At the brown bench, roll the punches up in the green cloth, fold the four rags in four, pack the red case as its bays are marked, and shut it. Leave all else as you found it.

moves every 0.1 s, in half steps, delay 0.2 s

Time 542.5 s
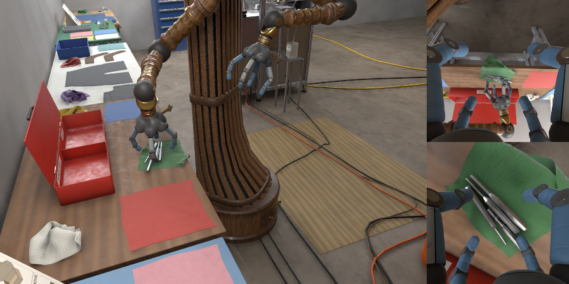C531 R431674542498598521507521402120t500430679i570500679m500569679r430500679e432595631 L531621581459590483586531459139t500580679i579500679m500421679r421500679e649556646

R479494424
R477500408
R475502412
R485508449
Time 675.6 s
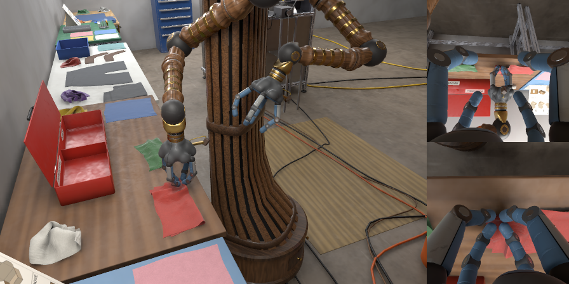C531 R463679487500600500458500409020t500479678i519500678m500519678r481500677e461578587 L530636522448582476582541460099t500560679i560500679m500441679r440500679e661592581

R501500503
Rt500498500i502500500m500502500
hold
Rt500497500i503500500m500503500r497500500
hold
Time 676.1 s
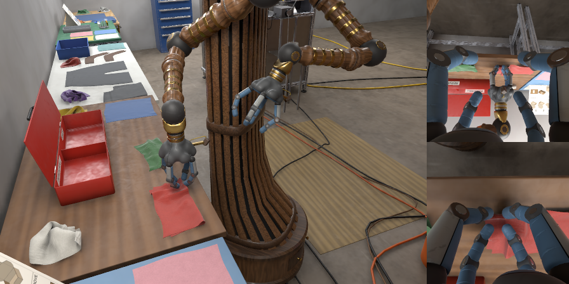C531 R463679487500600500458500409031t500475679i525500679m500525679r475500679e462578587 L530636522448582476582541460099t500560679i560500679m500441679r440500679e661592581

Rm500502500
hold
R499494502t500498500i502500500m500502500r498500500
R497486501
R498480499t500497500i503500500m500503500r497500500
R496476499
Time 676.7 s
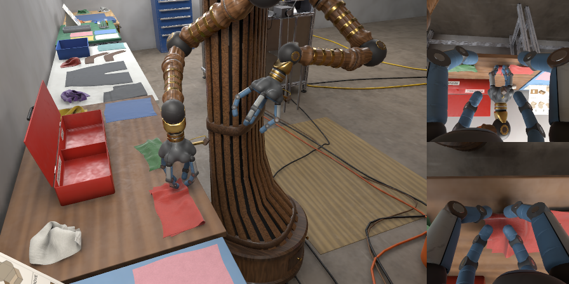C531 R463679487500600500458500409037t500472679i528500679m500528679r472500679e461578587 L530636522448582476582541460099t500560679i560500679m500441679r440500679e661592581

R496476499t500497500i503500500m500503500r497500500
R496478499e504504501
R495478496500498500500t500496500i504500500m500504500r496500500e506508500
R490478492500494500500e504508495
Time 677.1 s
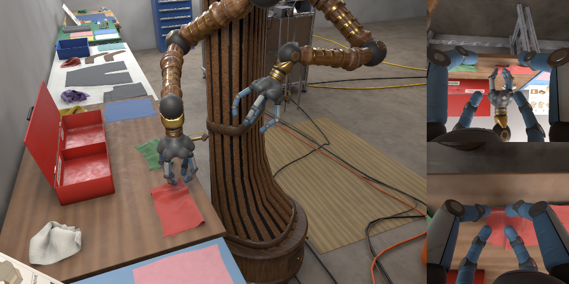C531 R462674487500600500458500409043t500468679i531500679m500531679r469500679e460576587 L530636522448582476582541460099t500560679i560500679m500441679r440500679e661592581

R486478491500492500500t500496500i505500500m500504500r495500500e505512493
R485478488500492500500m500504500e505516491
R485478488500492500500t500496500i505500500m500505500r495500500e504514491
R487480489500490500500e500510489
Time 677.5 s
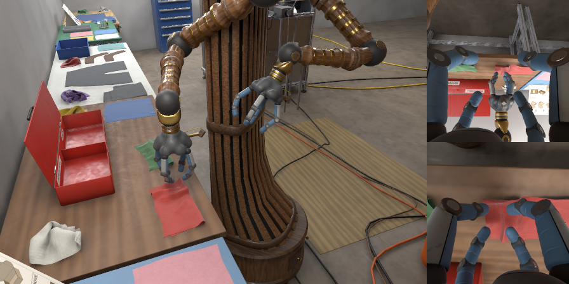C531 R459669485500600500462500408052t500464679i535500679m500535679r465500679e462578587 L530636522448582476582540460099t500560679i560500679m500441679r440500679e661591581

R487480489500490500500t500496500i504500500m500504500r496500500e500510489
R487478489500492500500t500496500i504500500m500504500r496500500e502512490
R485478488500492500500t500496500i504500500m500504500r495500500e500512487
R485478488499490502500t500496500i504500500m500504500r496500500e500512487
